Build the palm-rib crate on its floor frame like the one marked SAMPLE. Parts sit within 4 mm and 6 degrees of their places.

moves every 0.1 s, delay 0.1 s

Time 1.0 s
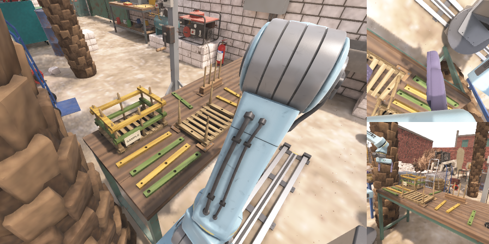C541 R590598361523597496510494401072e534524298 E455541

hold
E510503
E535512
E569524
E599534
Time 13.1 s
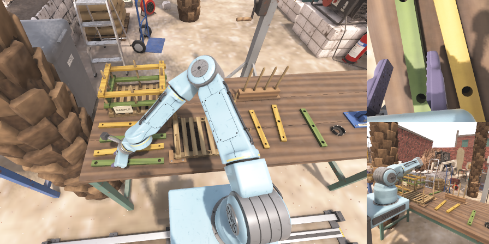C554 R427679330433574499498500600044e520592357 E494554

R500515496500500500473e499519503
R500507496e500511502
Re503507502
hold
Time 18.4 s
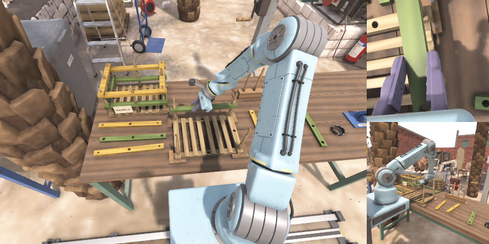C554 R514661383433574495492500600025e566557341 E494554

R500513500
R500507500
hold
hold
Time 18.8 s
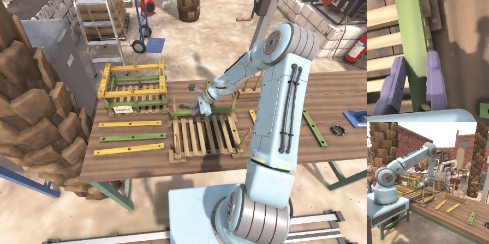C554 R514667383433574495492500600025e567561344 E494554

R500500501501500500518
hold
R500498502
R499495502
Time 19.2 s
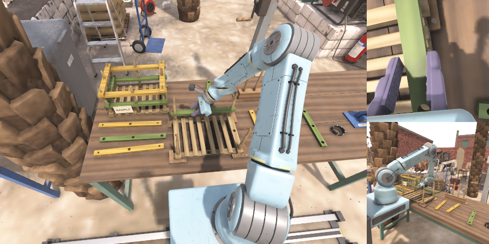C554 R514667383433574495492499600036e568562344 E494554

R499486501
R498476500
R492465498
R485457496
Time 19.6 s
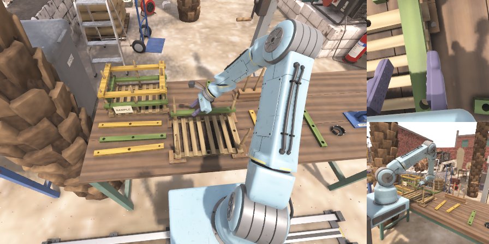C554 R513661384433574495492499600043e566557341 E494554

R479453494499500501500
R475454492
R470459492500500501500
R465464491500500502500
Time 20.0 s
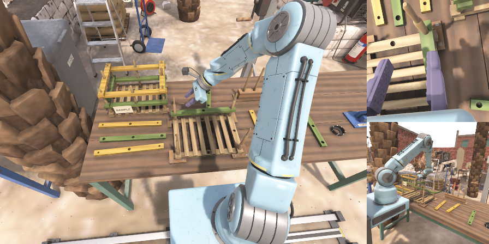C554 R506644382433574495493500600043e559544332 E494554

R458479489500500502500
R452496487500500502500
R451509487500500502500
R451516487500500502500e483512514
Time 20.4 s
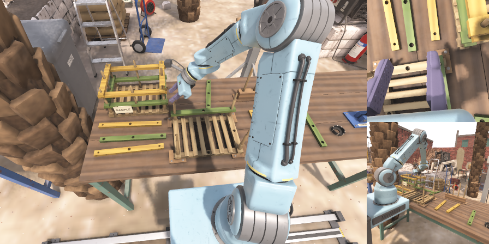C554 R487632378431572495493500600043e551539328 E494554

R453520487500501502500
R454523488
R457526488500500502500
R458530489500500502500
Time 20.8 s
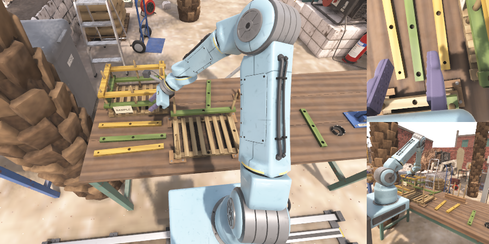C554 R468639373429570496494500600043e542545335 E494554

R459531489
R458531489500500502500
R459530489
R460531490500501502500
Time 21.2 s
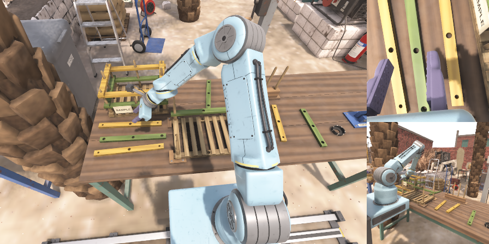C554 R447654368427568495494500600043e534559345 E494554

R460530489
R461530490500500502500
R464526491
R470522492
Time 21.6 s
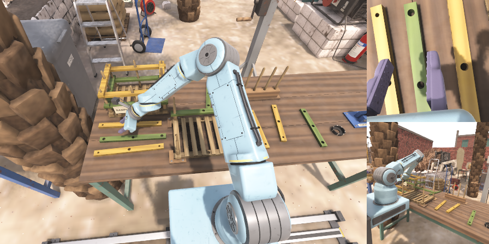C554 R431666364426567496494500600043e525577353 E494554

R478516494500501501500
R486511497
R493506499
hold
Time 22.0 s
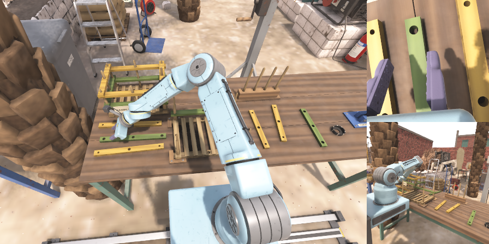C554 R420675361425566496495500600043e520590356 E494554

hold
hold
R500507499
R500515498
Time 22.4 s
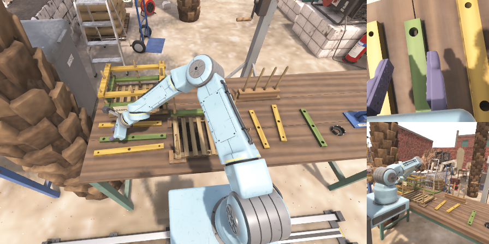C554 R418676361425566496495500600043e520590356 E494554

R500519498500500501500
R501518498
R501515497
R500511497500500500474
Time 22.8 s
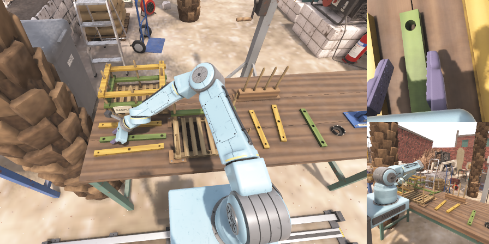C554 R418682360424565496495500600043e523601359 E494554

R500506498
R500502499
hold
R500500499
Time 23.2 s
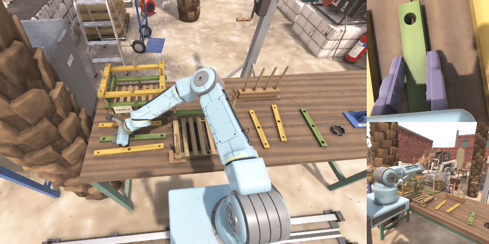C554 R418686359424565496495500600025e523605360 E494554

hold
hold
hold
hold
R501488500
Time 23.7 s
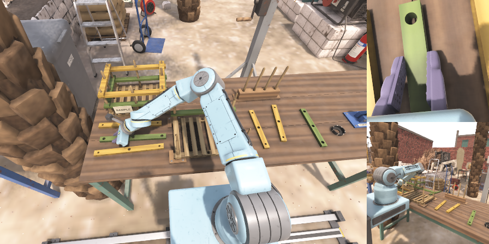C554 R418686358424565496495500600025e524606360 E494554

R502476499
R508465498
R516459496
R527460494500499500500
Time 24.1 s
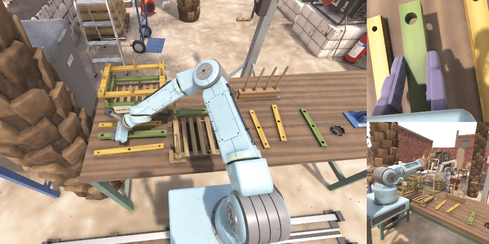C554 R421674358424565497495500600025e525596359 E494554

R537466491
R542470490
R543470489
R542471489
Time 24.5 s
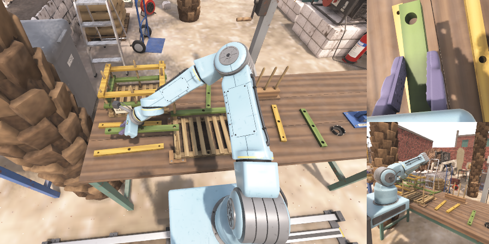C554 R437659354424565496494499600025e540581356 E494554

R543471490
R542472490500499499500
R542472489
R542472489
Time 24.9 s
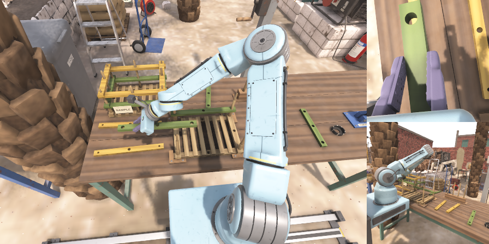C554 R455646349424565496494499600025e556565348 E494554

R544471490
R544474490500499500500
R545477489
R547482489
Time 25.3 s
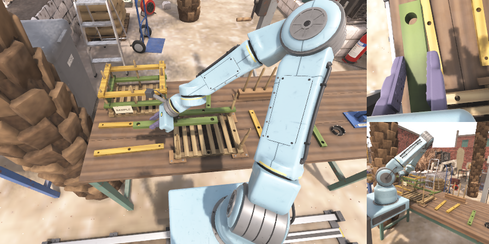C554 R474634344425565495493499600025e567545331 E494554

R549486488
R550491488
R549495489500499500500
R542503491
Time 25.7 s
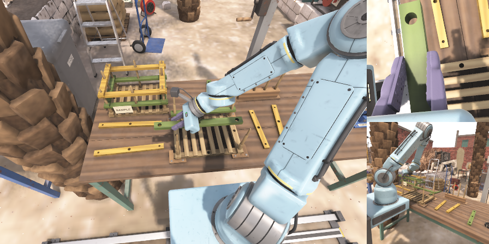C554 R496629338424565495493499600025e576534313 E494554

R532510493
R520514496500499500490
R510514498
R503510499
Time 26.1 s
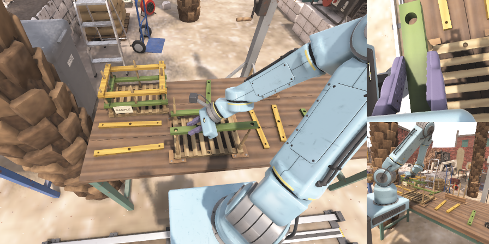C554 R507632336424565495492499600025e583534307 E494554

hold
hold
hold
hold
hold
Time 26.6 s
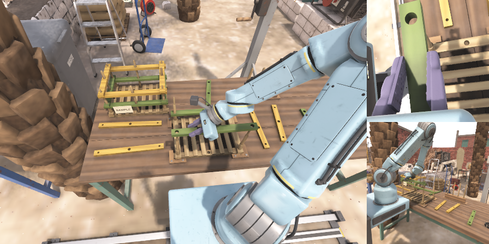C554 R508635335424565494492499600025e585536309 E494554

R500505501
R500511501500501500500
R500515501
R500516500
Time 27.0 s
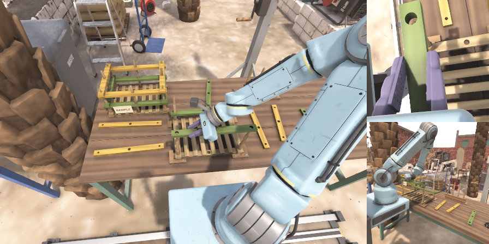C554 R508638335424565495492499600025e587538311 E494554

R500521500
R500525500
R500523500
R500521500
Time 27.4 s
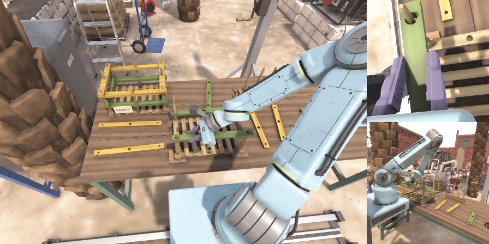C554 R508648335424565495492499600025e593549320 E494554

R500525500
R501529500
R501528500
R500526500
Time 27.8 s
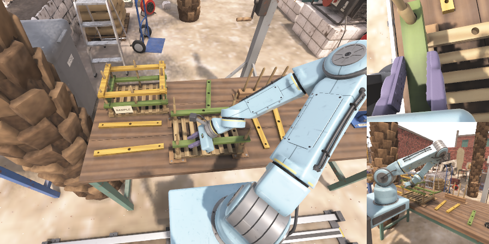C554 R508659335424565495492499600025e601564328 E494554

R500520500
R500513500
R500506500
hold
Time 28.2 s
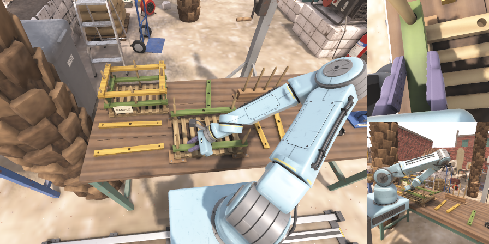C554 R508667335424565495493499600025e606577332 E494554

hold
R500500501500500501519
hold
R500498502
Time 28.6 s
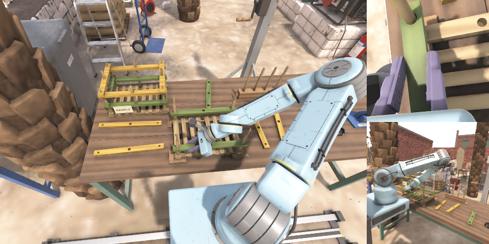C554 R508667336424565495493499600029e606578333 E494554

R500495502
R501486502
R505476502500501499500e493465485
R517468505500505499500e497454470
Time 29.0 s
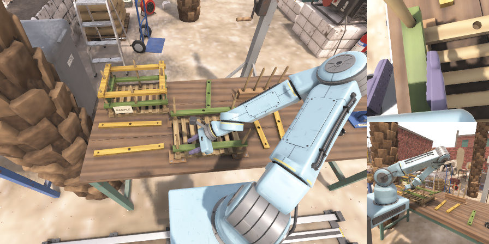C554 R508663336424565495493499600044e604573331 E494554

R530466510500509499500
R539468514500512499500
R544471516500513499500
R546473516500513499500
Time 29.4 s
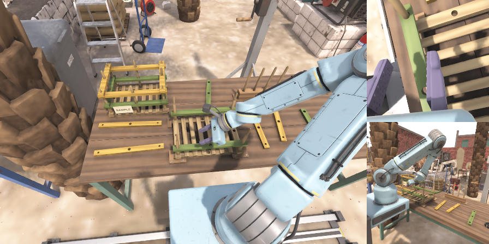C554 R522648341425566506507499600044e602552315 E494554

R547473516500513499500
R548477517500514499500
R551481518499515499500
R552487519499515498500
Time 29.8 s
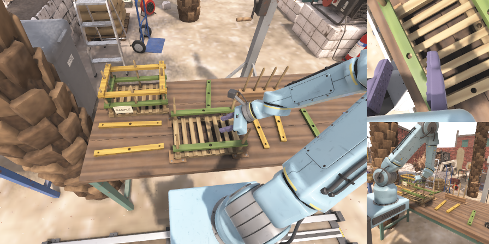C554 R540639346429568518524499597044e598537296 E494554

R552493519500515498500
R554497519500515499500
R554501518500515499500e512505491
R553509518499515498500e517511496
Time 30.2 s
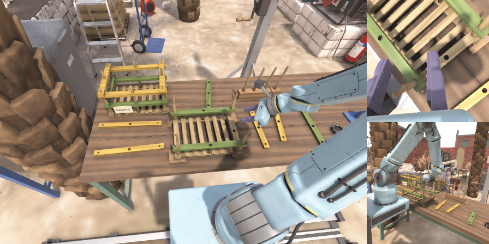C554 R564635354436569533545500589044e598533289 E494554

R552516517499515498500
R551520517499514498500
R550521517499514499500
R550521517499514499500
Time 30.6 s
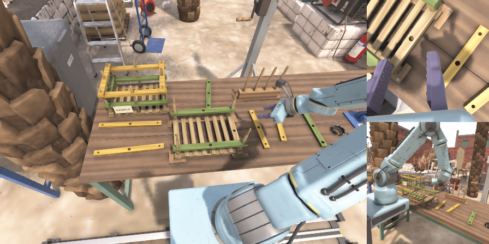C554 R589641362447572546565500576044e606539288 E494554

R551521516499515498500
R550520516499514498500
R550521516499514499500
R550521516499514499500
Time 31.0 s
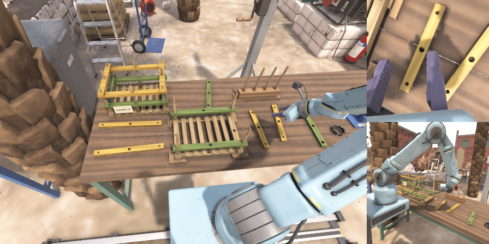C554 R612651368459573554580500560044e614548292 E494554

R551521516499515499500e517524508
R551521516499515499500e515525509
R551521516498514499500e512525512
R550521516498514499500
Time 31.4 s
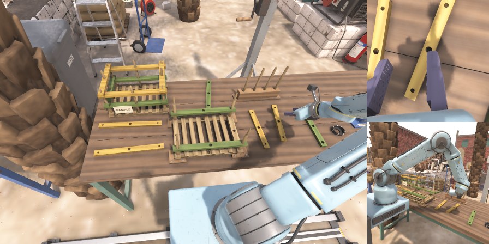C554 R634660375473575560591500541044e621559296 E494554

R550520516499514499500
R551520516499515499500
R550520516499514499500
R544519514499512499500
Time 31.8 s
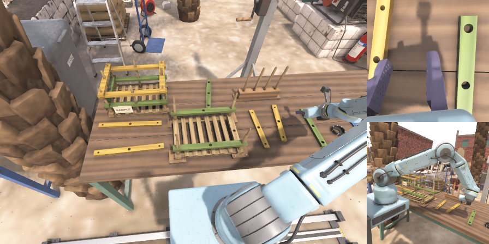C554 R657669381486577563598500521044e626571302 E494554

R538516512499511499500
R528511509499509500500
R519507507499506500500
R509503503
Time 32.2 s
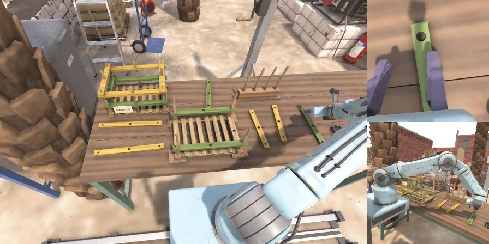C554 R671676385496578562600500507044e627583309 E494554

hold
R500500501
R500500501
R499501500
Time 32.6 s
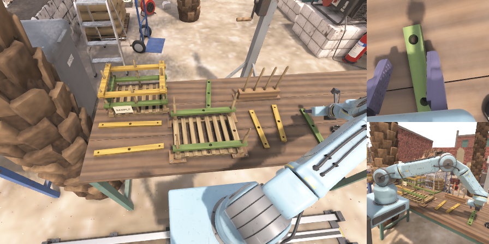C554 R673676385497578562600500505044e627585311 E494554

R498508500
R498515500
R497519500
R497517499
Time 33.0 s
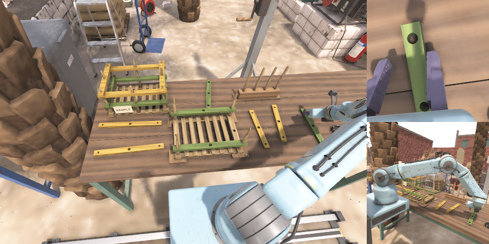C554 R672681385497578562600500506044e628587311 E494554

R497515499
R497511500500500500473
R498506500
R498502500
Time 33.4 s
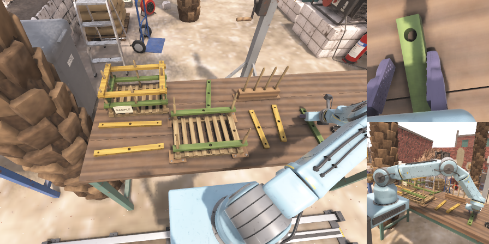C554 R671686385497578562600500506037e629591311 E494554

hold
hold
hold
R499488499e500490495
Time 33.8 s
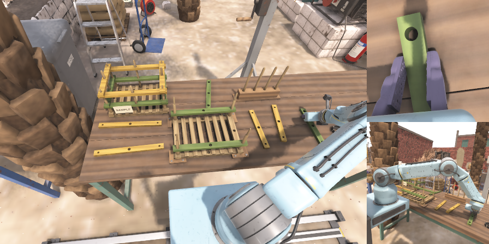C554 R671686385497578562600500506025e629591311 E494554

R495475499
R483467498
R469467497
R459469496
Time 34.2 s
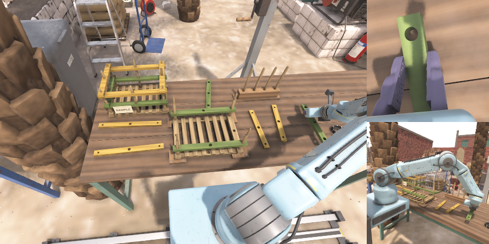C554 R665676385497578563600500505025e627583309 E494554

R454474494
R450477495500499500500
R450477495
R450476495
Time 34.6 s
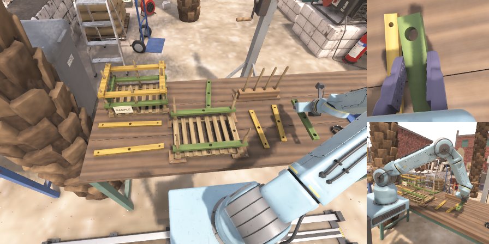C554 R645664383497578563600499506025e622565304 E494554

R451477495500499501500
R451477495
R451477495
R450477495
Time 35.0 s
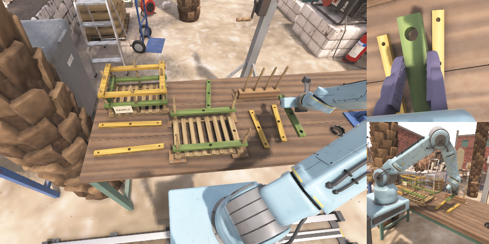C554 R626655382496578563600500506025e618555296 E494554

R451477495500499500500e492485489
R451477495e487483494
R450478496e486484496
R451478495e484484497
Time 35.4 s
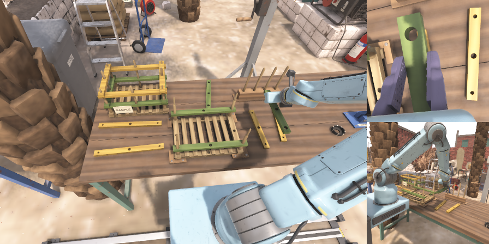C554 R605645380496578563600500507025e615548290 E494554

R451477495499499501500e481482499
R451477495e478481501
R452479495e477482503
R456488496e485490507
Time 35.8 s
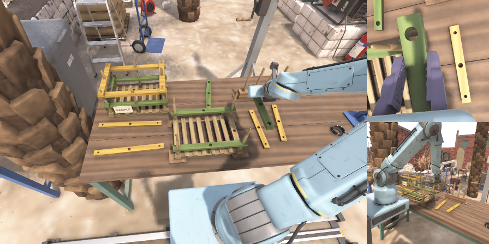C554 R580633378495578562600501508025e607541289 E494554

R464499496e495500512
R478509498
R490513499500499500500
R497509500
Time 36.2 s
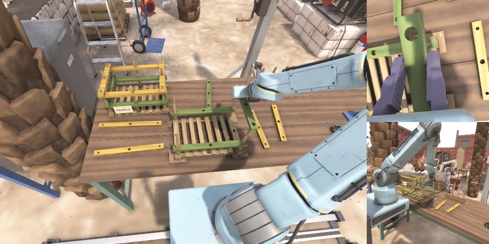C554 R567634377495578562600501508025e604540294 E494554

R500503500
hold
hold
R501507500
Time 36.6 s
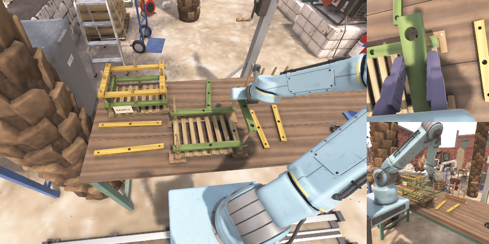C554 R567635377494578562600501508025e606542296 E494554

R501513500
R500517500
R499519499
R500523499501501500500
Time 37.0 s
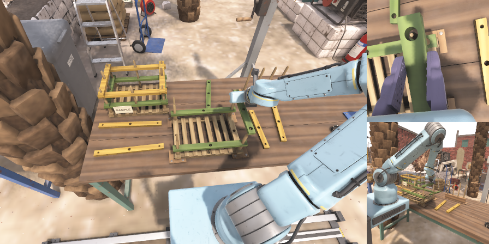C554 R567641377494578562600501508025e609547298 E494554

R501526500
R500526500500500500500
R499525500
R500527500e513529513
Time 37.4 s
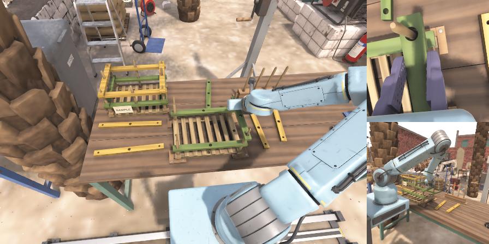C554 R567652377495578563600500508025e616558305 E494554

R500528500e514532512
R500522500e509525510
R500515499
R500508499
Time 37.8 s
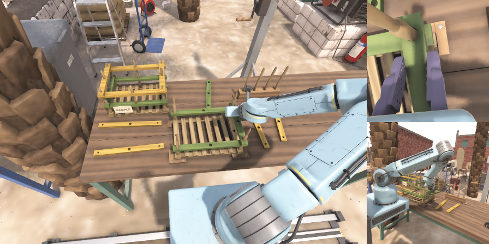C554 R567663377495578563600500508025e621570310 E494554

hold
hold
R501501500500500500519
R501500501
R502499501
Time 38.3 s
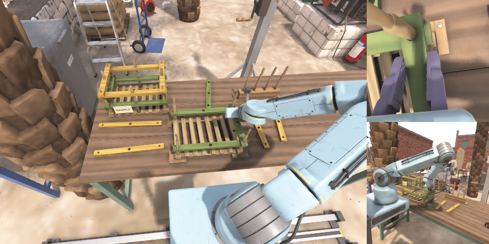C554 R567664377495578563600500508026e622572311 E494554

R502495500
R501485500
R500474500
R500462499
